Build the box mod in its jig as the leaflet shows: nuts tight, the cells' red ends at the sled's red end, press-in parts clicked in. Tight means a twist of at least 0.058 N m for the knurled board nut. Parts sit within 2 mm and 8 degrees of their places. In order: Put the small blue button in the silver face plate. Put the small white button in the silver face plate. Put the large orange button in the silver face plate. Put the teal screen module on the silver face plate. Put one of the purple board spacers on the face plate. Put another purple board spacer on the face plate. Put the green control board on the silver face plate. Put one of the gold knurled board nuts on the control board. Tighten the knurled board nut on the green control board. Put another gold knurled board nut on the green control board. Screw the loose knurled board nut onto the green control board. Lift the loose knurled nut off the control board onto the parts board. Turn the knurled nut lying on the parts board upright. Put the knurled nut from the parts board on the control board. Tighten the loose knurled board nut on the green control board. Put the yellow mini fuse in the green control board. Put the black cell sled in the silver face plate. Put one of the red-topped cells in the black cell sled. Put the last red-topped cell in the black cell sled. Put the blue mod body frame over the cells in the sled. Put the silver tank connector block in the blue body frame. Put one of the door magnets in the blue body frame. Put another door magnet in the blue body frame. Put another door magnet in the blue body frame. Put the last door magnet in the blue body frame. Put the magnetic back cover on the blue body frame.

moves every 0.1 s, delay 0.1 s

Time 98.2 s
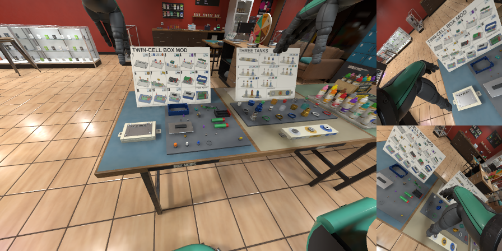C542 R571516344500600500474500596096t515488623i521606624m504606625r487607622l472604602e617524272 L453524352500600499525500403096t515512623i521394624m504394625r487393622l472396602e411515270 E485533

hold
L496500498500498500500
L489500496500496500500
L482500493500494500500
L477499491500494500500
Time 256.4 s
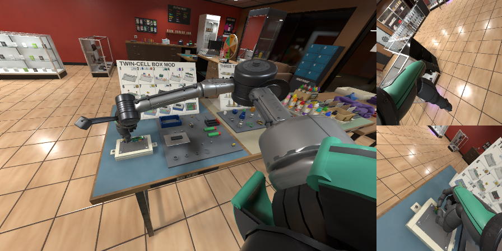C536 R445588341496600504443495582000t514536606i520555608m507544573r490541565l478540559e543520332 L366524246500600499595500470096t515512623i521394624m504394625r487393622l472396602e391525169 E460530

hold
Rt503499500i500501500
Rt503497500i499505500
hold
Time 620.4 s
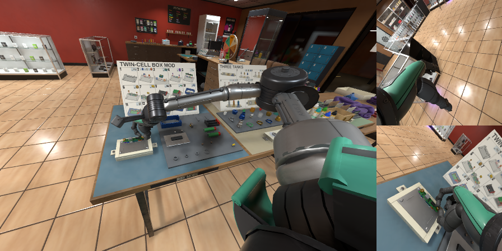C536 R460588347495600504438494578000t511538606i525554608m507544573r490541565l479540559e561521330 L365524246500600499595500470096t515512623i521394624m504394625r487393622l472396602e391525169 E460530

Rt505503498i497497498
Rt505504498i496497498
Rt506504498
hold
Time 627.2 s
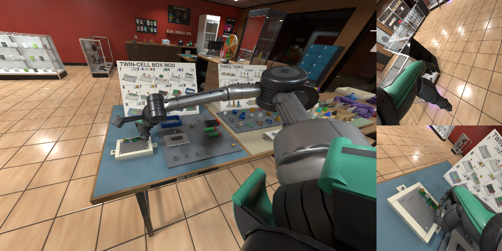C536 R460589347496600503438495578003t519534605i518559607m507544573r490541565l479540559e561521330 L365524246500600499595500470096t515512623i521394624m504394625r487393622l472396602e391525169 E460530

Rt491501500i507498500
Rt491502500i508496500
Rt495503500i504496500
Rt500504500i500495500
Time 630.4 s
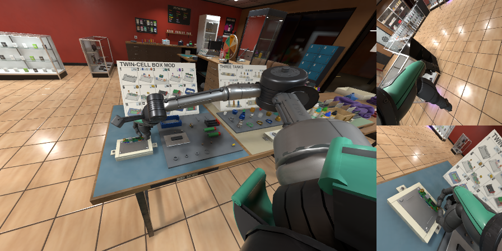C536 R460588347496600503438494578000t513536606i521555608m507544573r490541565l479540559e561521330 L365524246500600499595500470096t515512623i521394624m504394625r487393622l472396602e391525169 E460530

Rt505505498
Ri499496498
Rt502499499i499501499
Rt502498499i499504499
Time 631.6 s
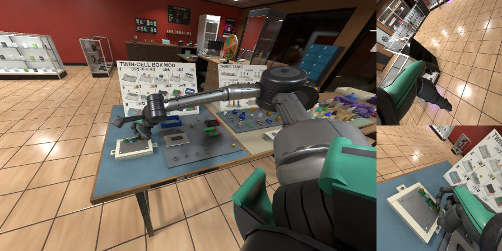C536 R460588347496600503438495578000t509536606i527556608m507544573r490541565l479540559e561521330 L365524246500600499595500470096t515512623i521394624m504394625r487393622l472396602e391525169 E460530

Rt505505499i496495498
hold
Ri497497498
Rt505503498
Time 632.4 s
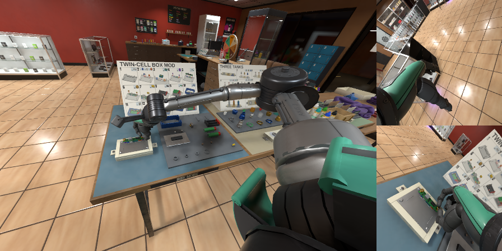C536 R460588347496600503438494578000t513537606i522555608m507544573r490541565l479540559e561521330 L366524246500600499595500470096t515512623i521394624m504394625r487393622l472396602e391525169 E460530

Rt505504498i499496498
Rt503500499i499500499
Rt503499499i499503500
Rt502497499i499505500
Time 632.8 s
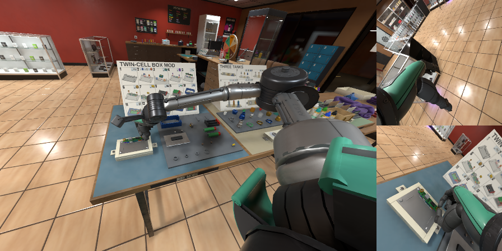C536 R460588347496600503438494578000t517536606i519556608m507544573r490541565l479540559e561521330 L366524246500600499595500470096t515512623i521394624m504394625r487393622l472396602e391525169 E460530

Rt500497500i500504500
Rt496499500i504502500
Rt492501500i507499500
Rt491502500i509497500
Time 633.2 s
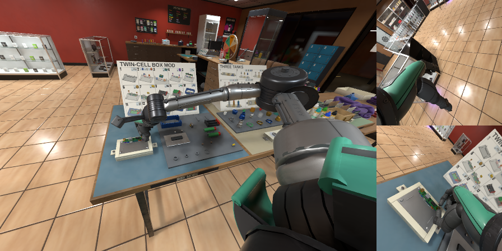C536 R460589347496600503438495578004t516534606i521560608m507544573r490541565l479540559e561521330 L366524246500600499595500470096t515512623i521394624m504394625r487393622l472396602e391525169 E460530

Rt494502500i505496500
Rt499504500i501495499
Rt503506499i497493498
Rt504507498i495492497
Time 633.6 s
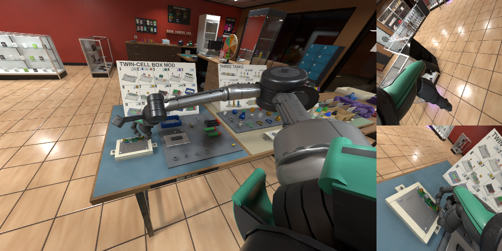C536 R460588347496600503438495578000t509536606i527557608m507544573r490541565l479540559e561521330 L366524246500600499595500470096t515512623i521394624m504394625r487393622l472396602e391525169 E460530

Rt504504499i496495498
hold
Rt505502499
Ri497497497
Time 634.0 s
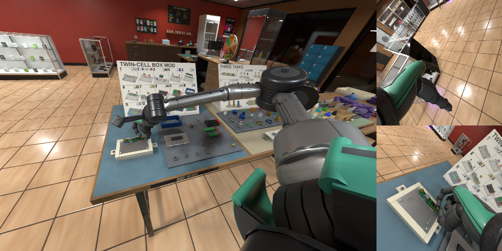C536 R460588347496600504438494578000t510539606i524554608m507544573r490541565l479540559e561521330 L366524246500600499595500470096t515512623i521394624m504394625r487393622l472396602e391525169 E460530

Rt506502498i497497498
Rt507503498i497497498
Ri498496498
Rt506504498
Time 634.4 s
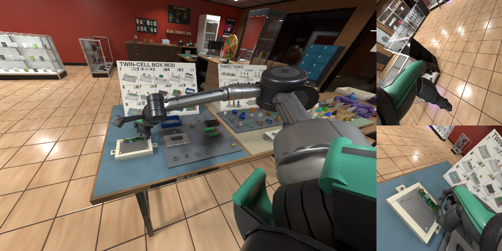C536 R460588347496600504438494578000t513537606i521555608m507544573r490541565l479540559e561521330 L366524246500600499595500470096t515512623i521394624m504394625r487393622l472396602e391525169 E460530

Ri499496498
Rt503498499i499501499
Rt503497499i499504500
Rt502497500i500505500
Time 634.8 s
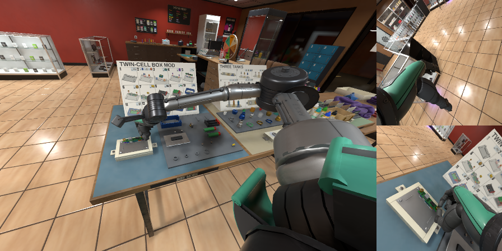C536 R460588347495600503438495578000t517536606i519556608m507544573r490541565l479540559e561521330 L365524246500600499595500470096t515512623i521394624m504394625r487393622l472396602e391525169 E460530

Rt497498500i502503500
Rt493500500i506500500
Rt490501500i508497500
Rt492502500i507497500
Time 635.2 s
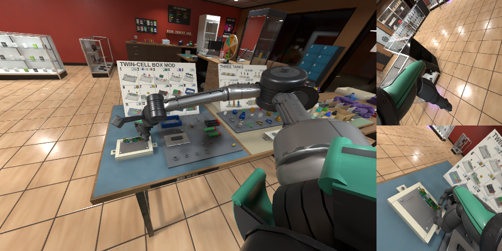C536 R460588347496600503438495578003t514534605i523560608m507544573r490541565l479540559e561521330 L366524246500600499595500470096t515512623i521394624m504394625r487393622l472396602e391525169 E460530

Rt497503500i503496499
Rt502505500i498494499
Rt505507499i496493498
Rt505505499i496495499
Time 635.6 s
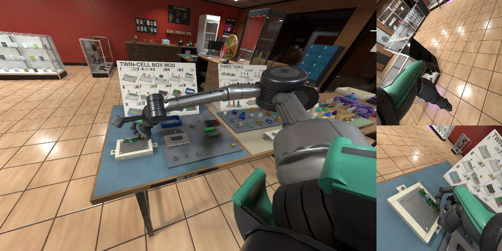C536 R460588347496600503438495578000t509537606i527555607m507544573r490541565l479540559e561521330 L365524246500600499595500470096t515512623i521394624m504394625r487393622l472396602e391525169 E460530

hold
Rt505503498
Ri497496498
Rt505503497
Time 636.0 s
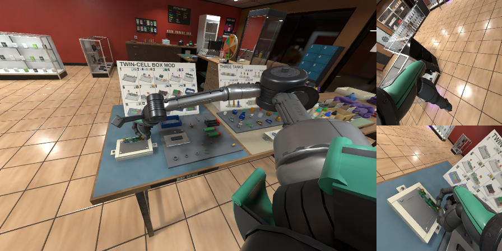C536 R460588347495600504438494578000t511538607i524554608m507544573r490541565l479540559e561521330 L365524246500600499595500470096t515512623i521394624m504394625r487393622l472396602e391525169 E460530

Rt505504497i496497497
Rt505504497
Rt505504498
Ri499496498
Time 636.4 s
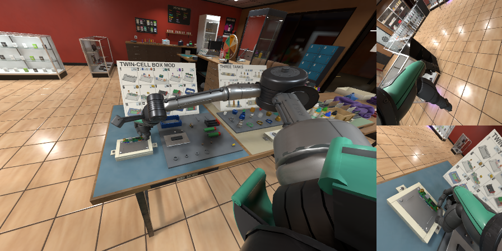C536 R460588347496600503438495578000t515536606i520556608m507544573r490541565l479540559e561521330 L366524246500600499595500470096t515512623i521394624m504394625r487393622l472396602e391525169 E460530

Rt502499500i499500500
Rt502498500i499503500
Rt502497499i499505500
Rt500498500i501504500
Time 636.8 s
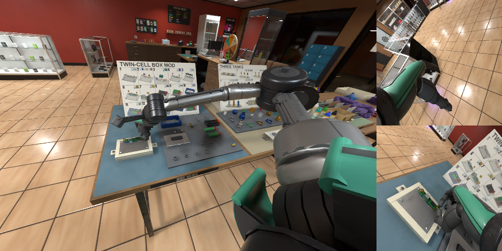C536 R460588347496600503438495578000t517536606i519556608m507544573r490541565l479540559e561521330 L365524246500600499595500470096t515512623i521394624m504394625r487393622l472396602e391525169 E460530

Rt495499500i504501500
Rt491501500i508498500
Rt491502500i508496500
Rt495502500i505496500
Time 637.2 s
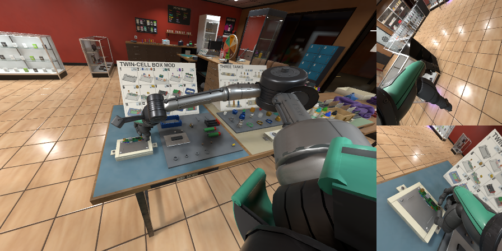C536 R460588347496600503438495578003t514534606i523559608m507544573r490541565l479540559e561521330 L366524246500600499595500470096t515512623i521394624m504394625r487393622l472396602e391525169 E460530

Rt500504500i500495499
Rt503506499i496494498
Rt504507499i495494498
Rt504504499
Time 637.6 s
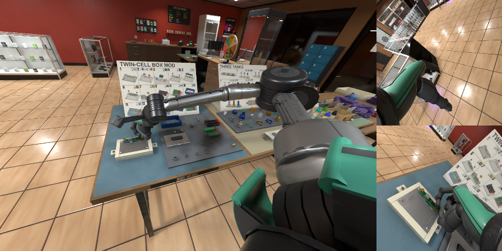C536 R460588347496600503438495578000t510538605i526553607m507544573r490541565l479540559e561521330 L366524246500600499595500470096t515512623i521394624m504394625r487393622l472396602e391525169 E460530

Rt505503499
Rt505503498i498496498
Rt505503498i497496498
Rt505503498
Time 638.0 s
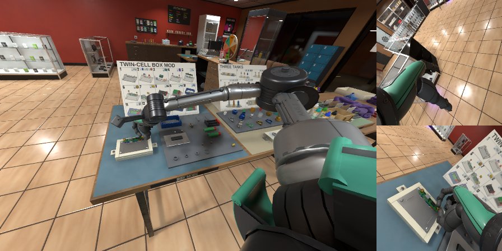C536 R460588347496600504438494578000t512537606i523554608m507544573r490541565l479540559e561521330 L365524246500600499595500470096t515512623i521394624m504394625r487393622l472396602e391525169 E460530

Rt506504497i497497497
Rt506504497
hold
Ri500496498
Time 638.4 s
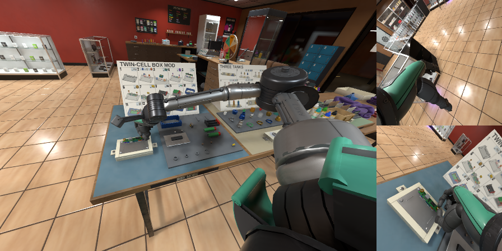C536 R460588347496600503438495578000t516536606i520556608m507544573r490541565l479540559e561521330 L366524246500600499595500470096t515512623i521394624m504394625r487393622l472396602e391525169 E460530

Rt501499500i499502500
Rt502497500i499504500
Rt501497500i500504500
Rt497498500i503503500
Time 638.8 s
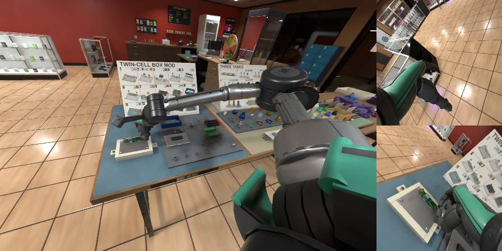C536 R460588347496600503438495578000t518535606i519557607m507544573r490541565l479540559e561521330 L365524246500600499595500470096t515512623i521394624m504394625r487393622l472396602e391525169 E460530

Rt492500500i506500500
Rt490501500i508497500
Rt493502500i506496500
Rt498503500i502495500
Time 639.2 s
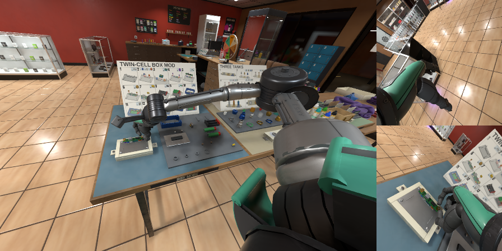C536 R460588347496600503438495578002t510534606i526558608m507544573r490541565l479540559e561521330 L366524246500600499595500470096t515512623i521394624m504394625r487393622l472396602e391525169 E460530

Rt503506499i498494499
Rt505507499i496493498
Rt504505499i496495498
Rt504503499
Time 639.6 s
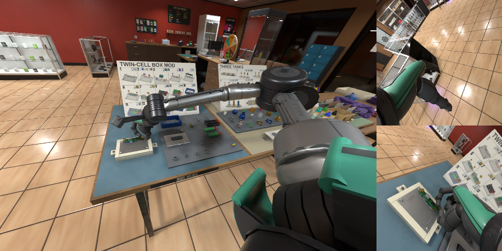C536 R460588347496600504438494578000t510538606i526553607m507544573r490541565l479540559e561521330 L366524246500600499595500470096t515512623i521394624m504394625r487393622l472396602e391525169 E460530

Ri497497498
Rt505503498i497497497
Rt506503498i497497497
Ri497496497
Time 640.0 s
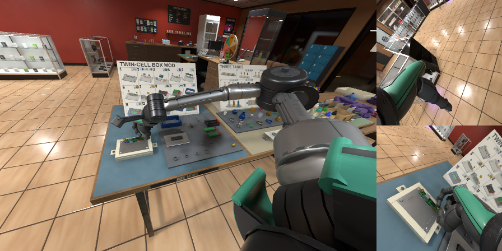C536 R460588347496600503438494578000t513537606i523555608m507544573r490541565l479540559e561521330 L366524246500600499595500470096t515512623i521394624m504394625r487393622l472396602e391525169 E460530

Rt505504498i497496498
Rt505504498
hold
Rt502499500i499501500
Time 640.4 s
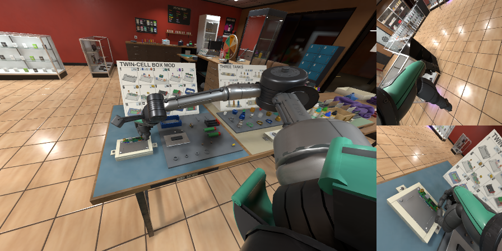C536 R460588347496600504438494578000t516536606i519556608m507544573r490541565l479540559e561521330 L366524246500600499595500470096t515512623i521394624m504394625r487393622l472396602e391525169 E460530

Rt502498499i499504499
Rt502497499i500505499
Rt499498500i502504500
Rt494499500i505501500
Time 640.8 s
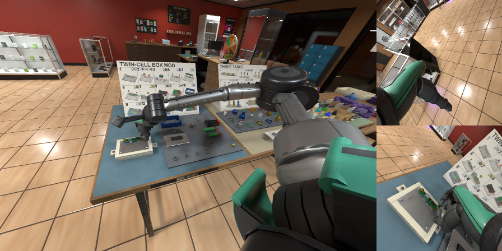C536 R460588347496600503438495578002t518535605i518559607m507544573r490541565l479540559e561521330 L365524246500600499595500470096t515512623i521394624m504394625r487393622l472396602e391525169 E460530

Rt491501500i508498500
Rt491502500i507496500
Rt496503500i504495500
Rt501505499i499494499
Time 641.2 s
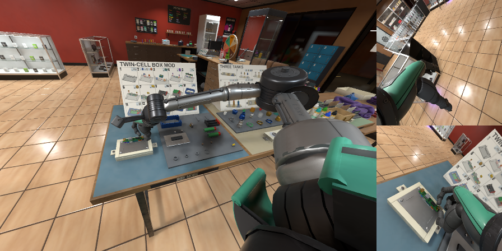C536 R460588347496600503438495578002t510535605i526558607m507544573r490541565l479540559e561521330 L366524246500600499595500470096t515512623i521394624m504394625r487393622l472396602e391525169 E460530

Rt504506499i496493498
Rt505505499i496494498
Ri497496499
Rt505503499i497497498
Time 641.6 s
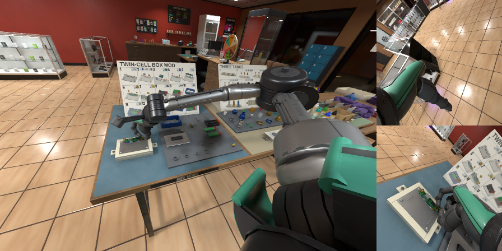C536 R460588347496600504438494578000t510538606i525553608m507544573r490541565l479540559e561521330 L366524246500600499595500470096t515512623i521394624m504394625r487393622l472396602e391525169 E460530

Ri497497498
Rt505503498i496497498
Rt506503498
Ri497496498
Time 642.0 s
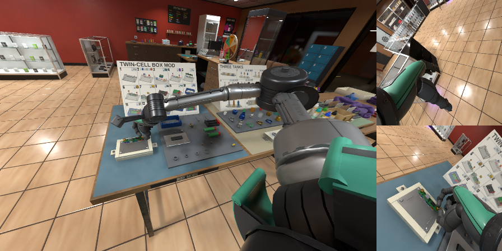C536 R460588347495600504438494578000t512537606i522555608m507544573r490541565l479540559e561521330 L365524246500600499595500470096t515512623i521394624m504394625r487393622l472396602e391525169 E460530

Rt505504497
Rt504505497
Rt502500499i499500499
Rt502499499i499503499
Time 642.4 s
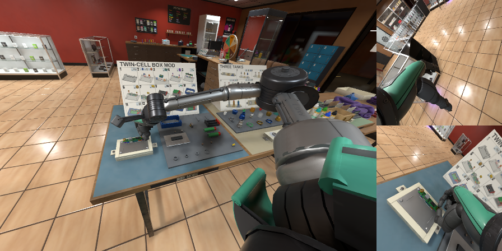C536 R460588347496600504438494578000t517536606i519555608m507544573r490541565l479540559e561521330 L366524246500600499595500470096t515512623i521394624m504394625r487393622l472396602e391525169 E460530

Rt502497499i499505499
Rt500497500i500504500
Rt496498500i504502500
Rt492501500i507499500
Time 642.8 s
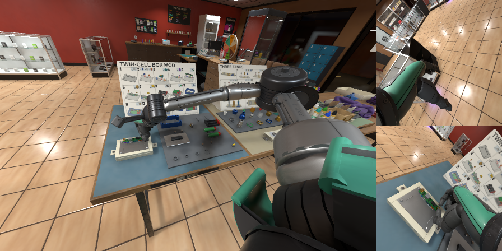C536 R460589347496600503438495578003t518534605i518560607m507544573r490541565l479540559e561521330 L366524246500600499595500470096t515512623i521394624m504394625r487393622l472396602e391525169 E460530

Rt490502500i508497500
Rt494503500i505496500
Rt499504500i501495500
Rt503506500i497494499
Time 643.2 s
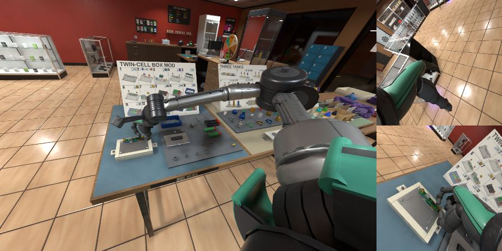C536 R460588347496600503438495578000t508536605i527557607m507544573r490541565l479540559e561521330 L365524246500600499595500470096t515512623i521394624m504394625r487393622l472396602e391525169 E460530

Rt505506499i496493498
Ri497496498
Rt504503499i497496498
Rt505503499
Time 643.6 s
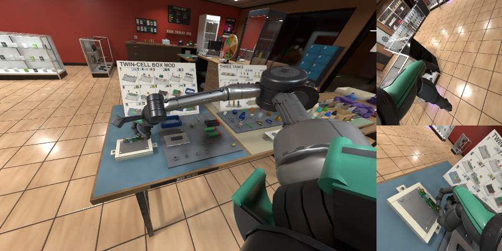C536 R460588347496600504438494578000t510538606i525554608m507544573r490541565l479540559e561521330 L366524246500600499595500470096t515512623i521394624m504394625r487393622l472396602e391525169 E460530

Rt506503498i497497497
Ri497497497
Rt505503497i496496497
Rt505504498
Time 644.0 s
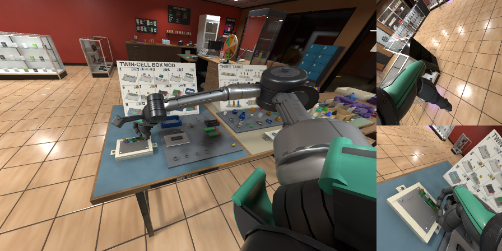C536 R460588347496600503438495578000t514537606i523555608m507544573r490541565l479540559e561521330 L366524246500600499595500470096t515512623i521394624m504394625r487393622l472396602e391525169 E460530

Rt505504498i498496498
hold
Rt503499500i500501500
Rt502498499i499504500
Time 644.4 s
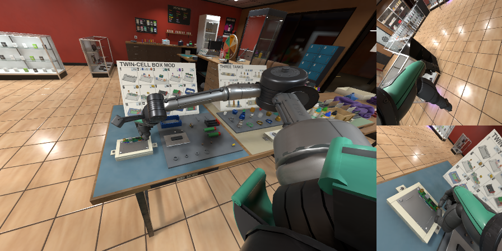C536 R460588347496600503438495578000t517536606i519556608m507544573r490541565l479540559e561521330 L366524246500600499595500470096t515512623i521394624m504394625r487393622l472396602e391525169 E460530

Rt501497499i499505500
Rt497498500i502503500
Rt493499500i506500500
Rt491501500i509497500
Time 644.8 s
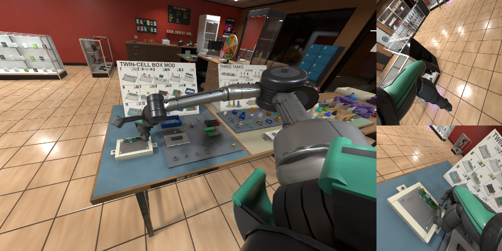C536 R460589347496600503438495578004t518534605i519560608m507544573r490541565l479540559e561521330 L365524246500600499595500470096t515512623i521394624m504394625r487393622l472396602e391525169 E460530

Rt492502500
Rt497503500i503496499
Rt502505500i498494499
Rt505507499i496492498
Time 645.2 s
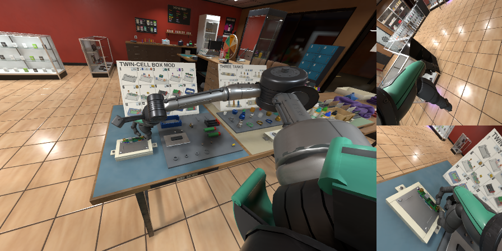C536 R460589347496600504438495578001t508535605i528558608m507544573r490541565l479540559e561521330 L366524246500600499595500470096t515512623i521394624m504394625r487393622l472396602e391525169 E460530

Rt505505499i496494498
hold
Rt505503498i497497498
Ri497497498
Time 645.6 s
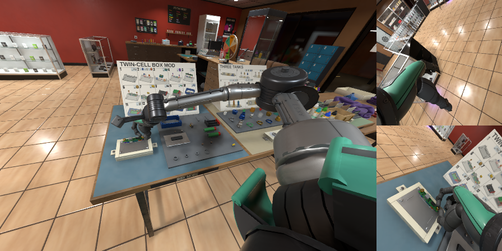C536 R460588347496600503438494578000t511538606i525554608m507544573r490541565l479540559e561521330 L366524246500600499595500470096t515512623i521394624m504394625r487393622l472396602e391525169 E460530

Rt506503498i497497498
Rt506503498i497497498
Rt507504498i497496498
Rt506504497
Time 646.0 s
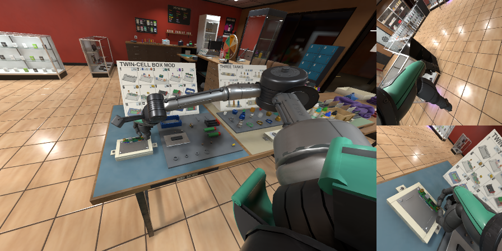C536 R460588347496600504438494578000t513537607i522555608m507544573r490541565l479540559e561521330 L366524246500600499595500470096t515512623i521394624m504394625r487393622l472396602e391525169 E460530

hold
Rt502499499i499500499
Rt502498499i499503499
Rt502497500i499505500
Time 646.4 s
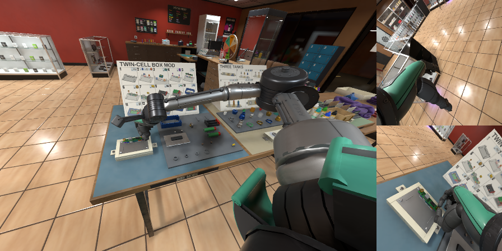C536 R460588347496600503438494578000t517536606i519556608m507544573r490541565l479540559e561521330 L365524246500600499595500470096t515512623i521394624m504394625r487393622l472396602e391525169 E460530

Rt499498500i501504500
Rt494499500i504501500
Rt491501500i507498500
Rt491502500i508496500
